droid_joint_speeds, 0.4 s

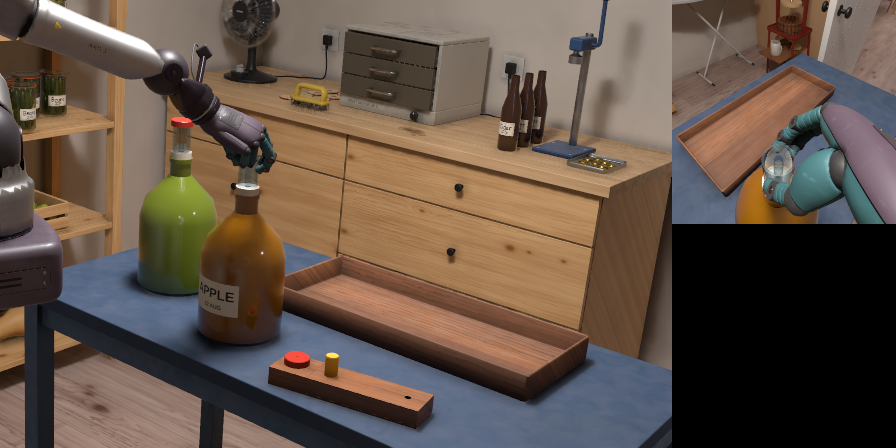R joints -77 63 -70 96 54 21 59, 627 248 1128, 42 36 -84, 65 -76 0, 29, tips 17 24 124, 25 67 126, 6 68 125, -10 44 55, -22 42 50. Torso joints 843. Camera -356 -1264 1589, 59 75 -30, 80 -60 8

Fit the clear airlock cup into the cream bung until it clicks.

[-0.01, -0.02, -0.03, 0.00, -0.02, 0.03, 0.00, 0.85, -0.002, -0.019, 0.006, 0.002, 0.009, 0.003, 0.001, 0.006, 0.003, 0.000, -0.003, 0.009, 0.002, -0.003, 0.008, 0.000]
